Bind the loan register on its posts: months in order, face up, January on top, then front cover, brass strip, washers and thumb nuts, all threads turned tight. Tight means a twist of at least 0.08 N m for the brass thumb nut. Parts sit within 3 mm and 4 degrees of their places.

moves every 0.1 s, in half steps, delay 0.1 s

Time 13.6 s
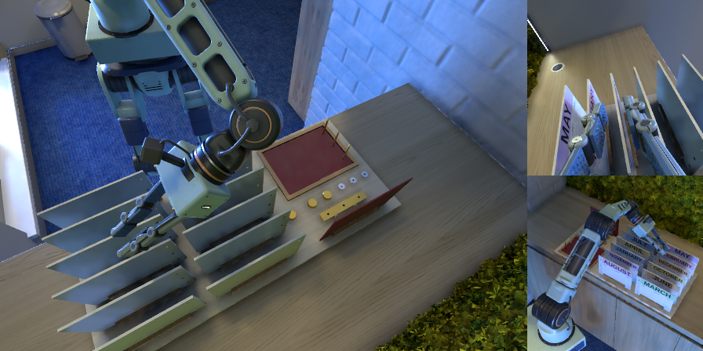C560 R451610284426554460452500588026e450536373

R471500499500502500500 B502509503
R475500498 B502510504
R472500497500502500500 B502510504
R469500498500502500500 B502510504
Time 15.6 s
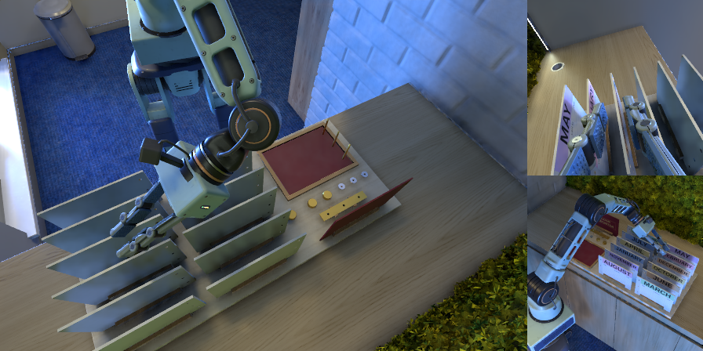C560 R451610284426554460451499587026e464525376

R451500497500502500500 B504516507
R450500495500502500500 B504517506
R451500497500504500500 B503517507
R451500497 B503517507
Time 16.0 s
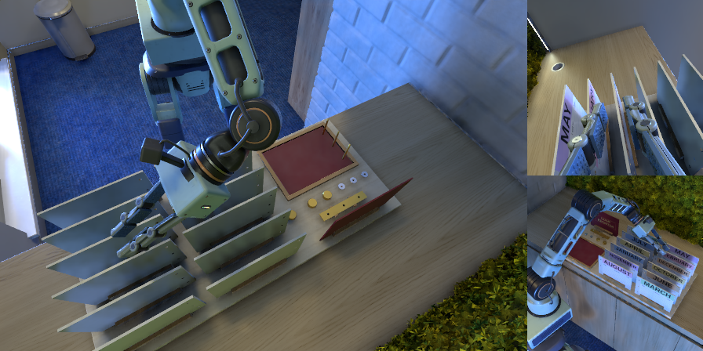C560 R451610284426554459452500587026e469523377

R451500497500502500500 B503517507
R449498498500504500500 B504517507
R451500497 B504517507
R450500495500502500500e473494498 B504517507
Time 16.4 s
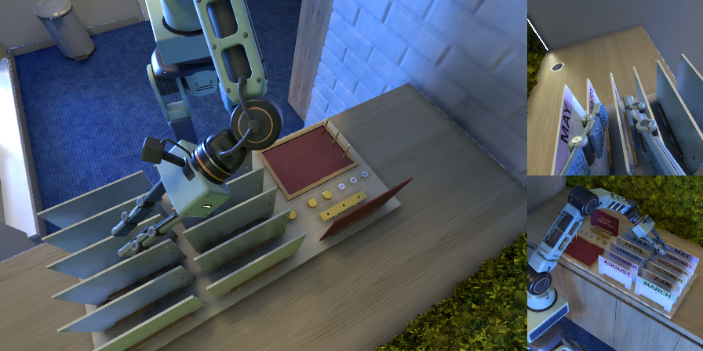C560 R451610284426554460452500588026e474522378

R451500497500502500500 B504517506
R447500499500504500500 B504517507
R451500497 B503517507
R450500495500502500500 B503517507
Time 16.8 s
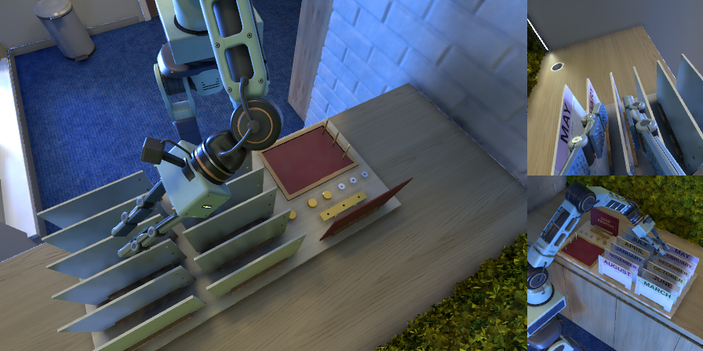C560 R451610284426554460452500588026e478521379

R449500498500504500500 B504517507
R451500497 B504517507
R451500497500502500500 B504518507
R449500498499502498500 B503517507
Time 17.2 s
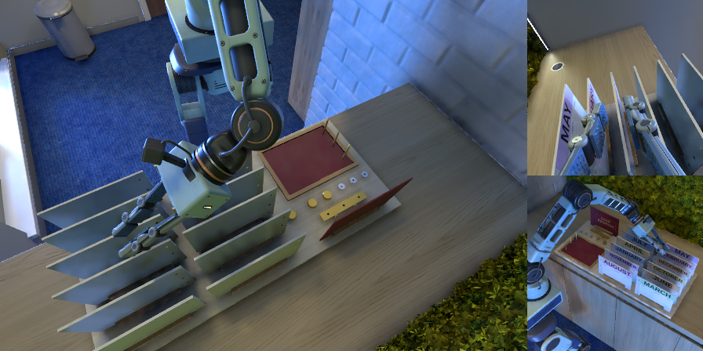C560 R452610284426554460452499588026e483520380

R449500498500502500500 B503517507
R451500497500502500500 B504517507
R453500496500504500500 B504517506
R453500496e476502495 B504516506
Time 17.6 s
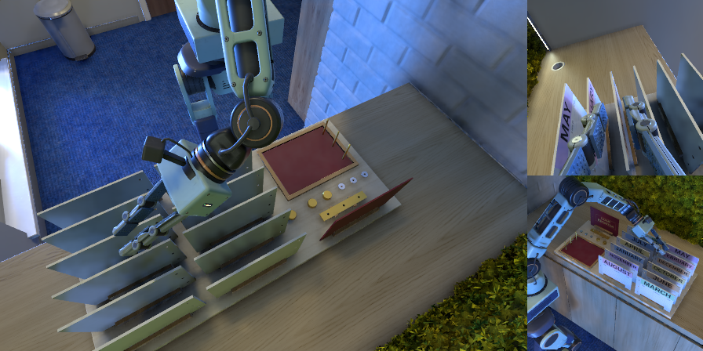C560 R452610284427554459451500587026e488520382

R451500497500502500500 B503516507
R455500497500502500500 B503515507
R457500497500502500500 B503515506
R455500496500502500500 B503515506
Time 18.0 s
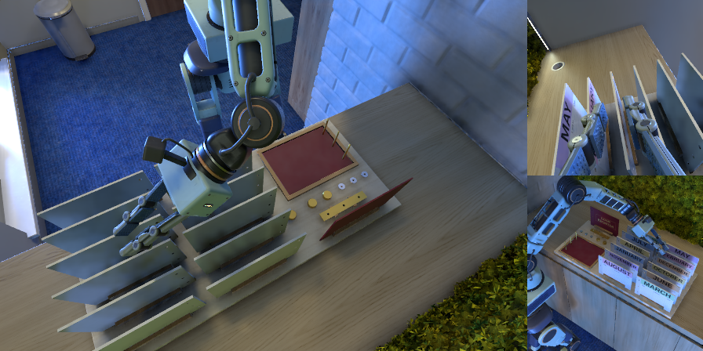C560 R452610284427554459451500587026e492520382

R454500498500502500500 B503515506
R460500498500502500500 B503515506
R457500497 B503515506
R459500496500502500500 B503514505
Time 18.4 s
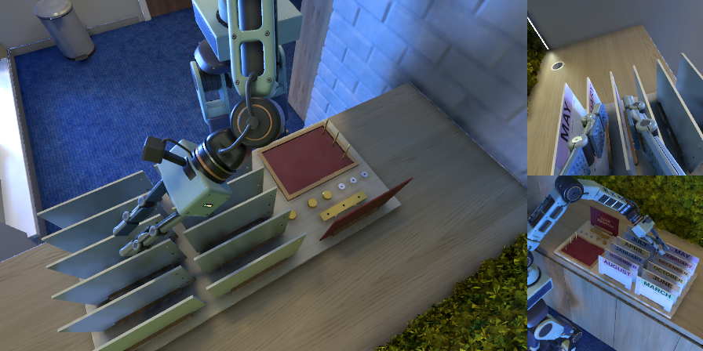C560 R452610284427555460451499587026e497520383

R460500498 B503513505
R460500498500502500500 B503513505
R462500499500502500500 B503513506
R466500497498502501500 B503512505
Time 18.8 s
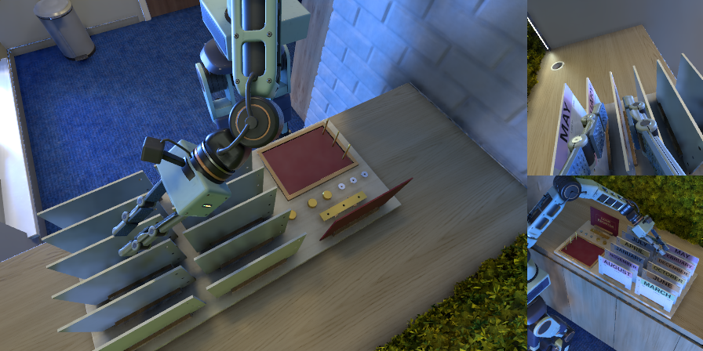C560 R452610284427555460451499587026e501521384

R464500498498502501500 B503512505
R466500497500502500500e479502496 B502512504
R469498498 B502511505
R469500498500502500500 B502510504
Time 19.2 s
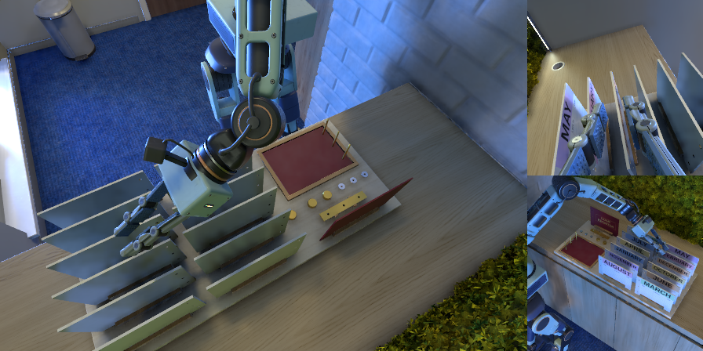C560 R452610284426554459451500587026e504522385

R471502497 B503510504
R471502499500502500500 B502510504
R473498498 B502509504
R476498499 B502508503
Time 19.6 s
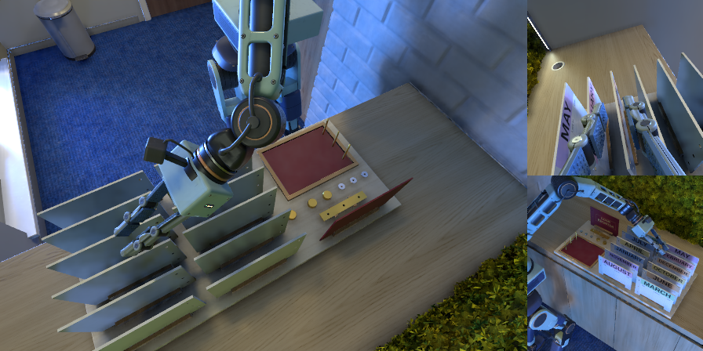C560 R452610284426554459451500587026e506522385

R475500498500502500500 B502508503
R480502498 B501508503
R482500499 B501507503
R480498500 B502506503
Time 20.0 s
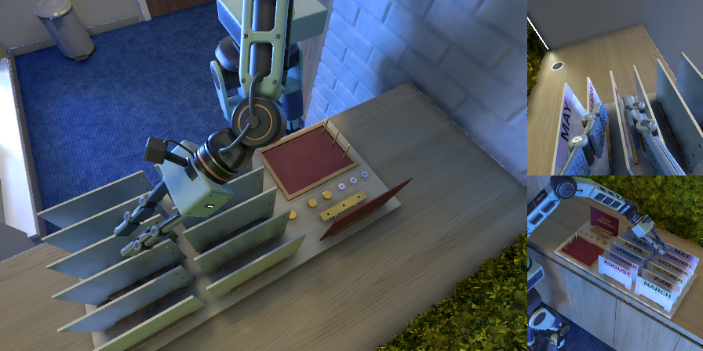C560 R452610284426554460452499587026e508523385

R482500499 B502506502
R486502497500502500500 B501505502
R487500499 B501505502
R488500498 B501504502
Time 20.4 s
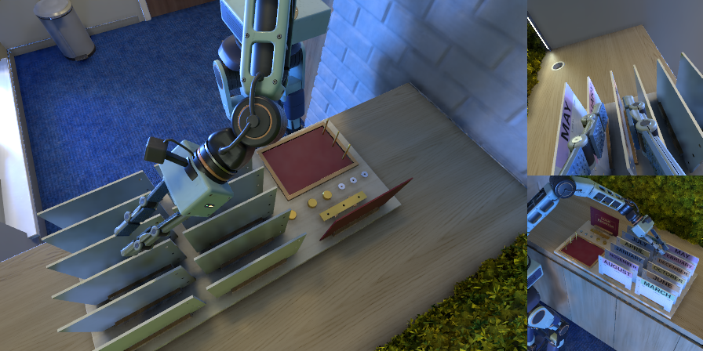C560 R452610284426554460452500588026e510524386

R491500499 B501503501
R491500499 B500503501
R491500499
B500502501
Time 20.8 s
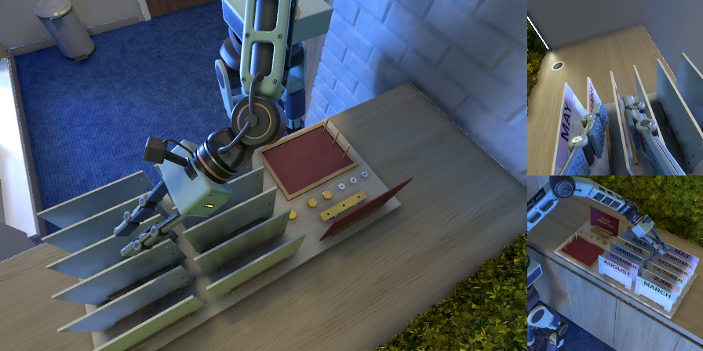C560 R452610284426554459451500587026e511524386

R497500499
hold
R498500501
hold
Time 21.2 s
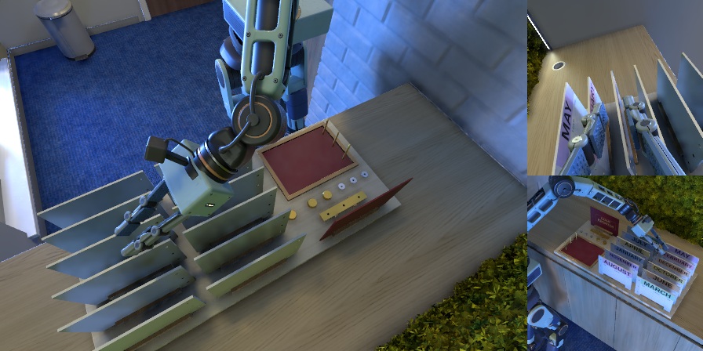C560 R452610284427554459451500587026e511524386

hold
hold
R500508500e500508500
R500524500e500524500
R500538500e500538500
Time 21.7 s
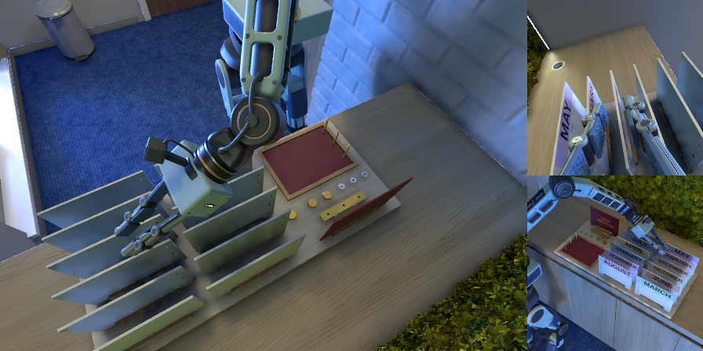C560 R452611284427554459451500587026e511525386

R500540500e500542500
R500532500e500534500
R500520500e500522500
hold
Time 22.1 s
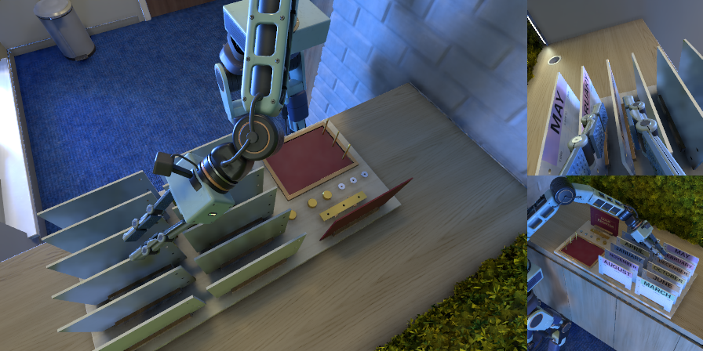C560 R452619284427554459451499587026e511533386

hold
hold
hold
R487512490
R474524481499502498500
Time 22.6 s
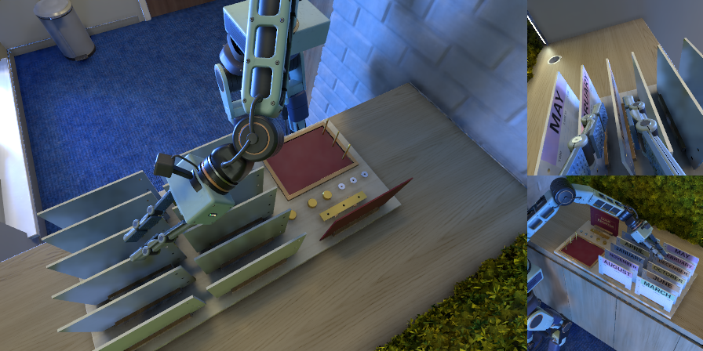C560 R452619284427554459451500587026e511534386

R464540476
R465546478
R471542482
R477534488
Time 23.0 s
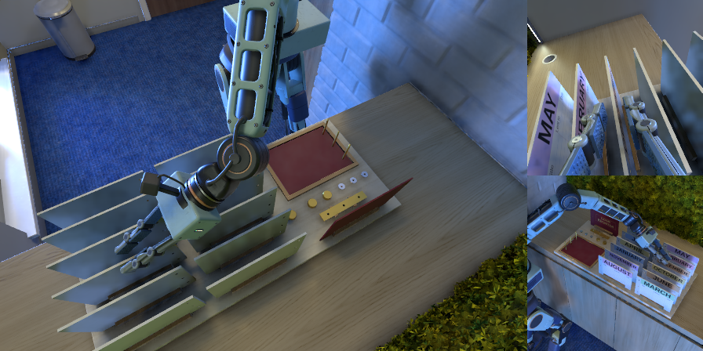C560 R446627280427555460452500588026e508541381

R487518495
hold
hold
R502500499498500501474
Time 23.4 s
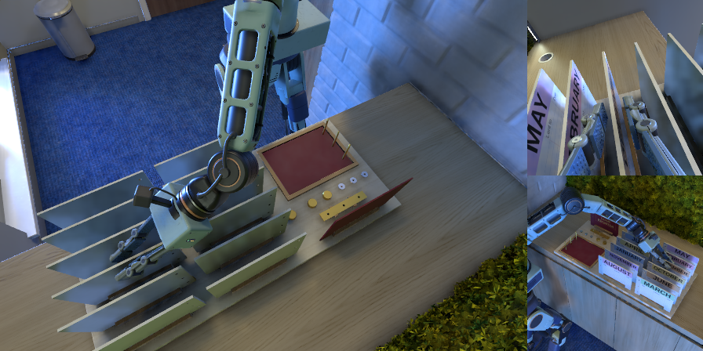C560 R442631278426555460452500588026e507545379

hold
hold
hold
hold
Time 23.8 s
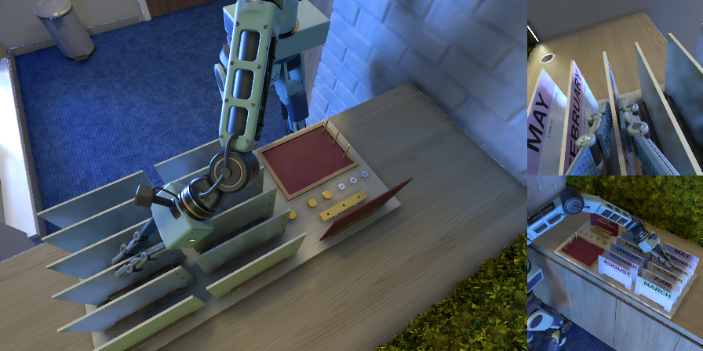C560 R443631278426554459452501588012e507545378

hold
R500498500
R500482500
R500464500
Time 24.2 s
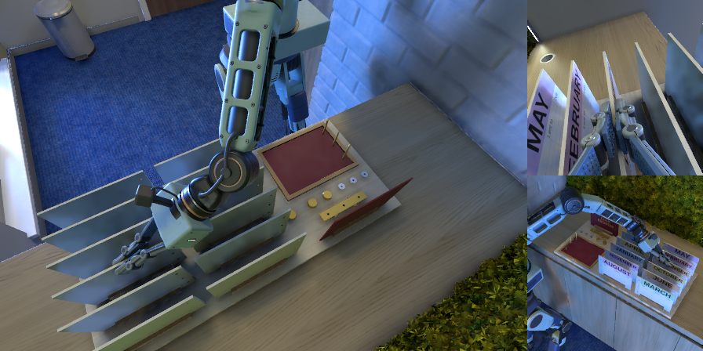C560 R443631278426554459452501588003e507545379

R501448502
R500434500503500501500
R500416500505500502500
R500398500509500505500e487466525
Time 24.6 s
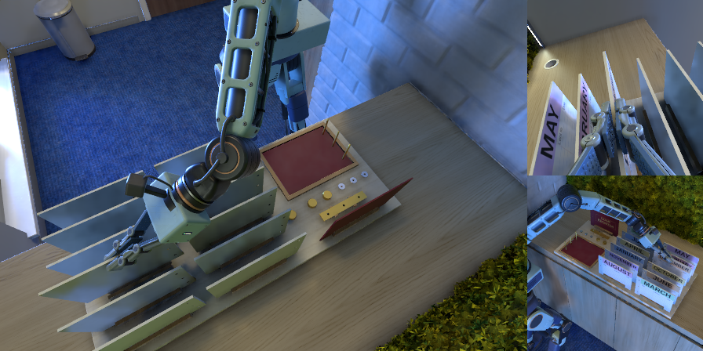C560 R443621278426554460452500588003e507540382

R499388503512500508500
R502390506515500509500
R526406519520500511500
R549426538523500514500
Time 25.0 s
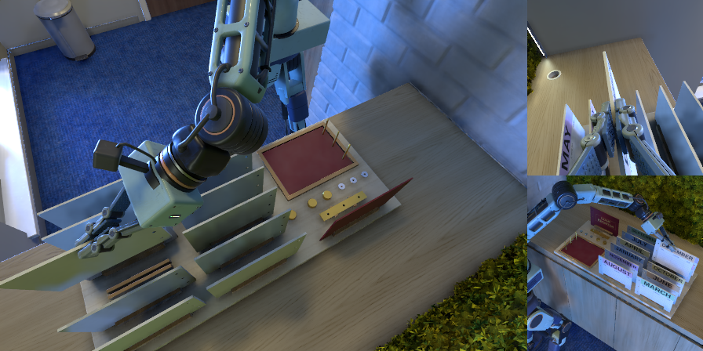C560 R443598279424554464452490587003e505533387

R570464553527500517500
R583500562527502517500
R587518567527502517500e543486514
R588522569529502516500
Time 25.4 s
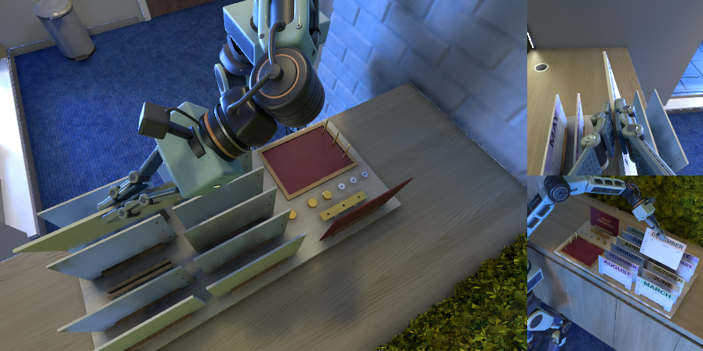C560 R457589290418552474454469583003e514527392

R585524566528502514500
R589526566528502514500
R589526566528500514500
R587524567528500514500
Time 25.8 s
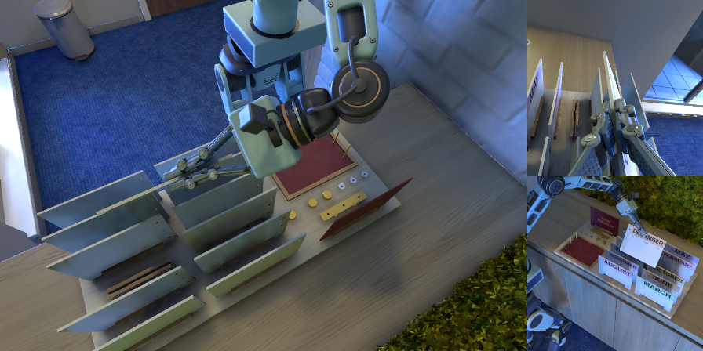C560 R473593302413547483458450576003e523525394

R586524568526502515500
R588526569526502515500e541514493
R590526568529502516500
R587524567529502516500
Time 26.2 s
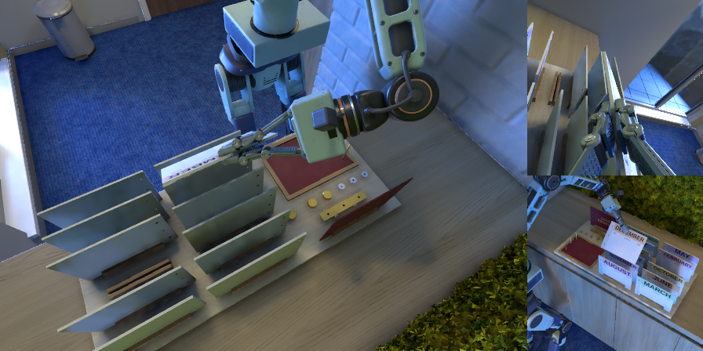C560 R494599319408539492465430563003e532526395

R587524567526502515500
R586524568526500515500
R588526569529500516500
R587524565526502515500e568536501
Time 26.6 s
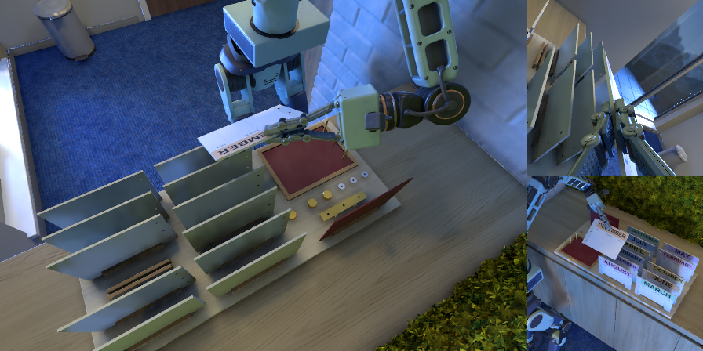C560 R513604334404529500474415547003e543531394

R586526563526502515500e585540516
R585532561526500515500e598546526
R579548551526500515500e600564525
R569566538526502515500e597586519
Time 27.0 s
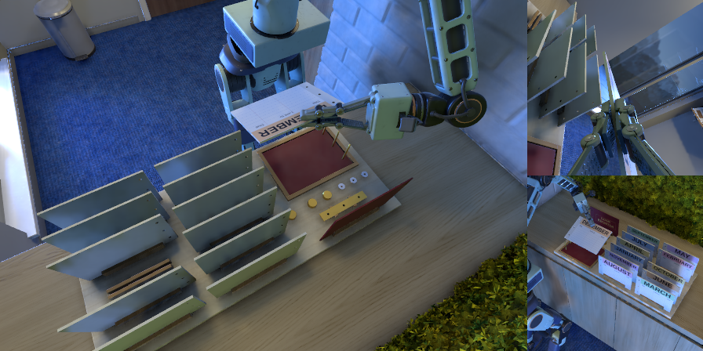C560 R532609348402518505484405529003e561540397

R556584519523500514500e588604512
R545598504520500511500e576618509
R536600498519500509500e552622499
R531592496517498508500e538616501
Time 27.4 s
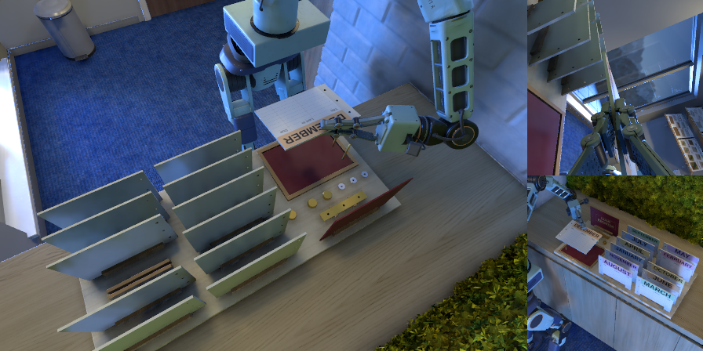C560 R545627353401506508495401511003e580562400

R523568497513498505500e525586507
R514542498508498503500e510552502
R506522499
R502512499503500501500
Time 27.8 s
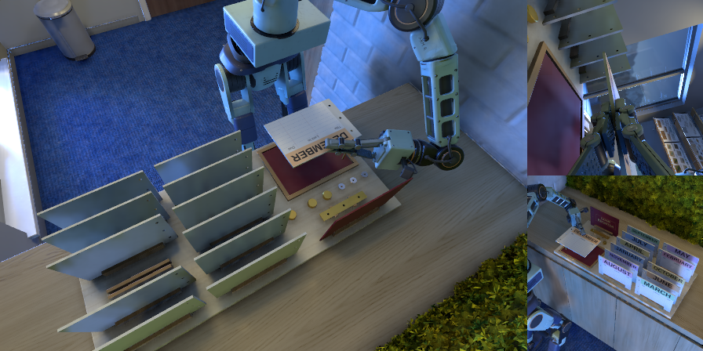C560 R551642353400501508500400502003e585582400

R502506499
hold
hold
hold
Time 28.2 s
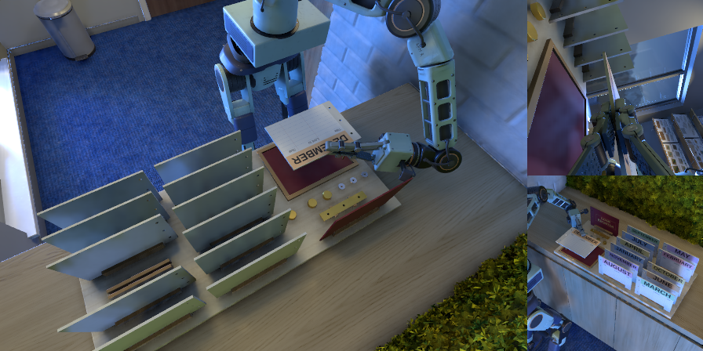C560 R551644353400500508500400501003e585584400

R499506487
R497510477
R497512473
R499510477501498502500
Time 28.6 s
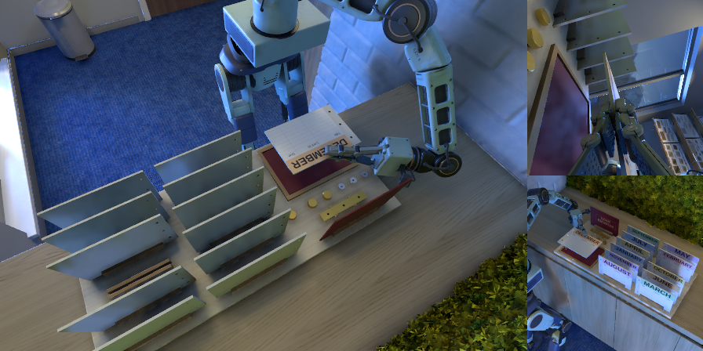C560 R551645350400500508500400501003e584586399

R498506486
R499506492
R499508498
R500510500
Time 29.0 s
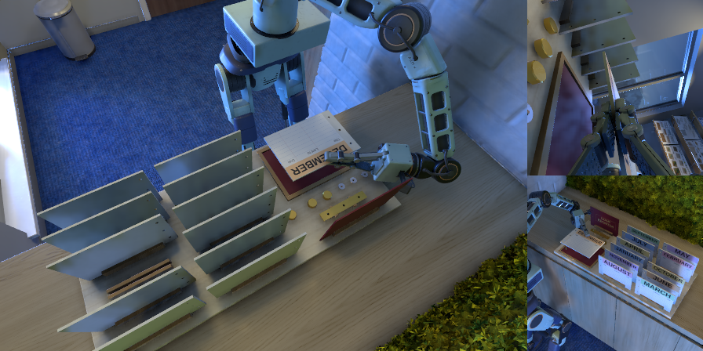C560 R551647347400500507500400501003e583591397

R500510500
R500508500
R500506500
hold
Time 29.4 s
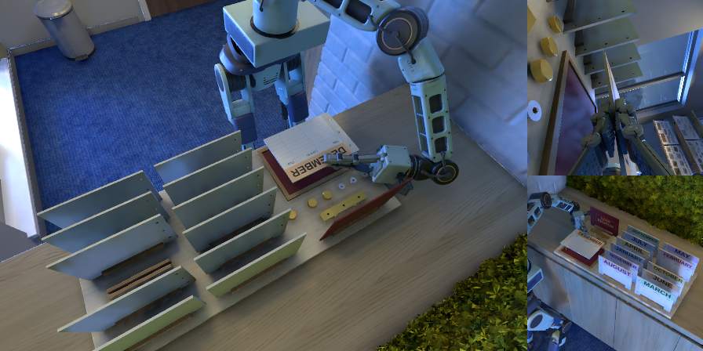C560 R551649347400499507501400501003e583593397

hold
hold
R500504500498500496500
R500510500499500492500
R500512500499500492500
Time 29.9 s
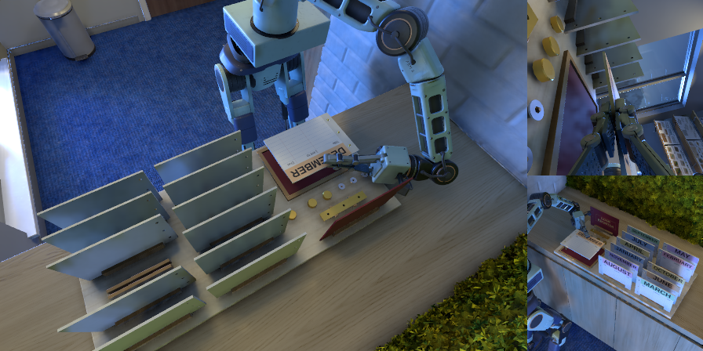C560 R551650347400501507499400501003e583593397

R500512500499500492500
R500512500501500491500
R501510502501500491500
R500510500499500492500
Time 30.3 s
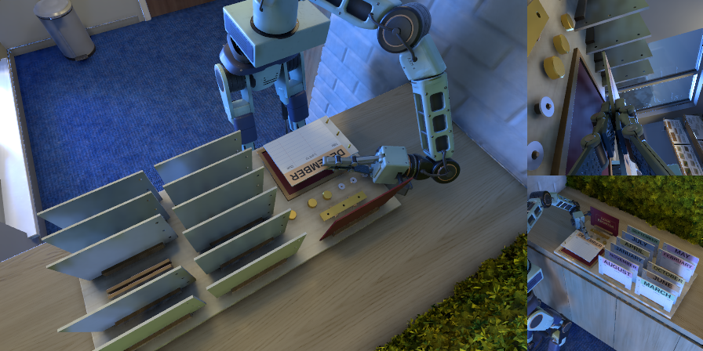C560 R551653347401507507493400502003e583591397

R500510500499500494510
R500504500500500496504
hold
R500498500
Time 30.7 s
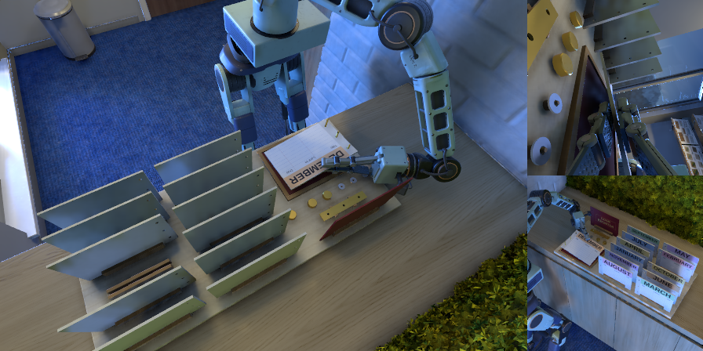C560 R551654347401512507488401502014e582589396

R500500500500498500500
R498500494498494496500
R495502489497490493500
R494504485495488489500
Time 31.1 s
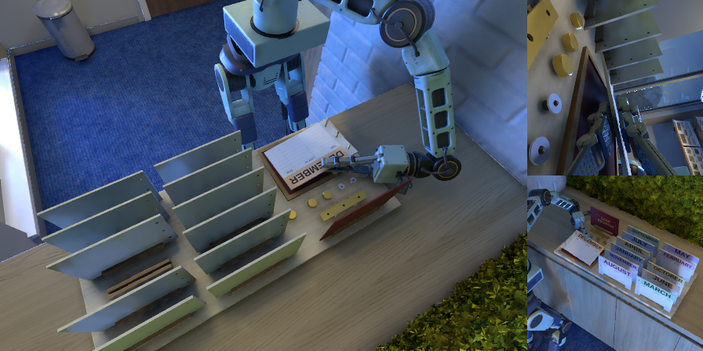C560 R551654346401514505486401502010e583587397

R494506485495488489500
R494508487495488489500
R494508487495488489500
R494508487495490489500
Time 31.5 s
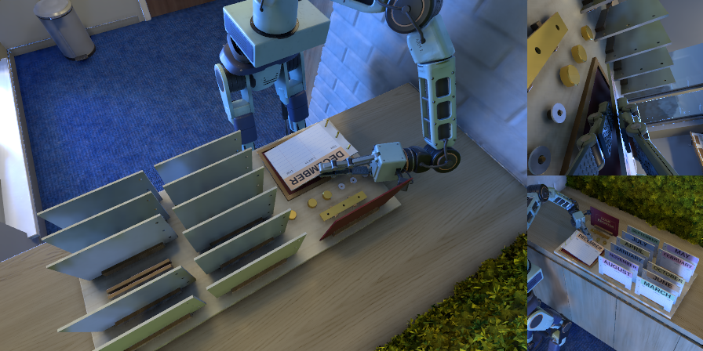C560 R550655343402520496480402504010e583579399

R494508487498490490500
R493506483499486492500
R494502481498484494500
R493496479498486496500
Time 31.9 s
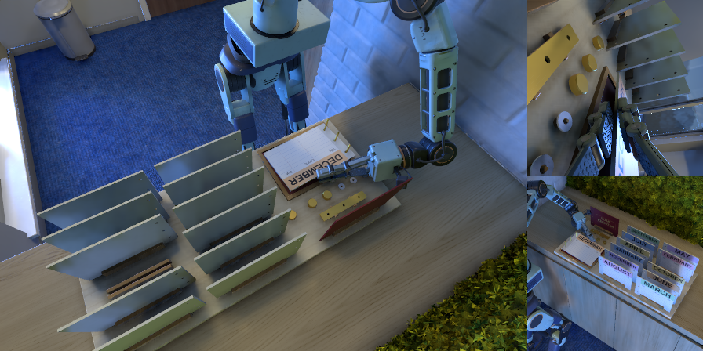C560 R548657340405528486472404504010e584573400

R490488476497486497500
R484462487488494492500
R479436502479502487516
R474426511474508485500
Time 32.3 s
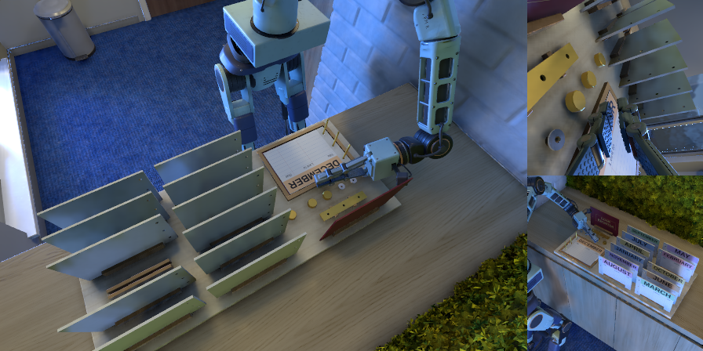C560 R546654336408530477468405506010e583566403

R467426510471510482500
R460434504468512481500
R455442502469514483500
R452448501471512482500e464436518
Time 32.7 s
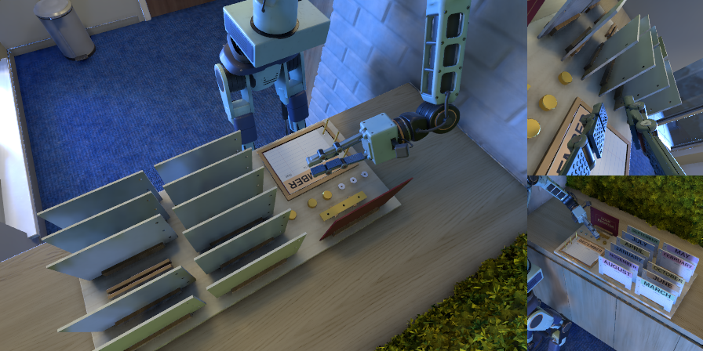C560 R540640337410536475458413525026e579547409

R452450499471512482500e461436521
R452452499469512483500e465442524
R454452500469512483500
R452450499469510483500
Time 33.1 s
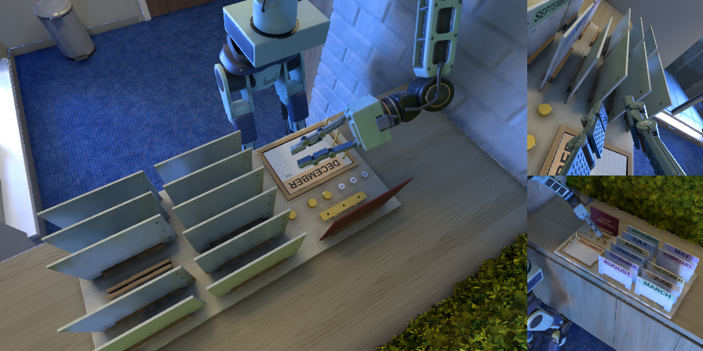C560 R528627337414544474449430550026e571533414

R452452499469510483500
R452452499469512483500
R450452500469512483500
R450456500471512482500
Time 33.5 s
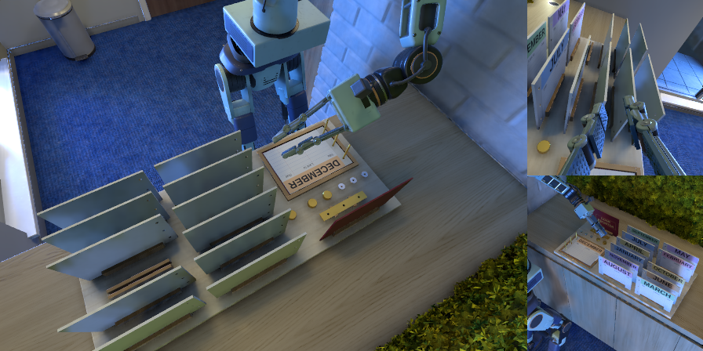C560 R517616337418549470446452569026e562522420

R447464499471512482500
R440486497469510483500
R432512499469510483500
R430540499471510484500
